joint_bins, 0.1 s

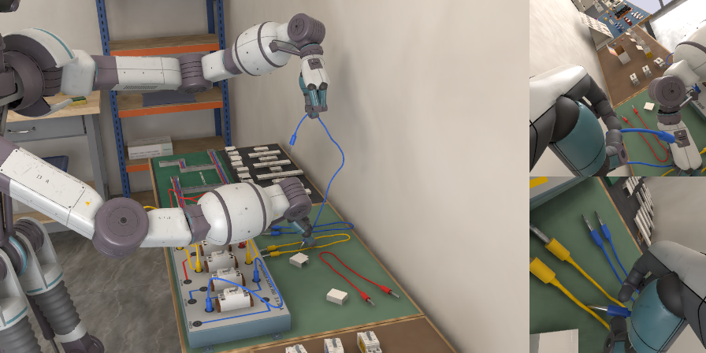R joints 60 -3 -58 52 78 -56 -92, 748 290 31, 40 25 -88, -44 89 6, 11, tips 24 36 133, 26 81 135, 9 54 92. L joints 78 51 -50 80 98 -81 -37, 754 325 388, 1 -4 -100, -47 88 -4, 0, tips 25 -50 132, 28 -64 134, 9 -56 79. Torso joints 568. Base. Camera 1005 -1167 843, -24 89 -38, 97 24 -4

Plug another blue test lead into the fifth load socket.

128 128 128 128 128 128 128 24 128 128 128 128 128 128 128 128 128 128 128 128 128 128 128 128 1 128 128 128 128 128 128 128 128 128 128 128 128 128
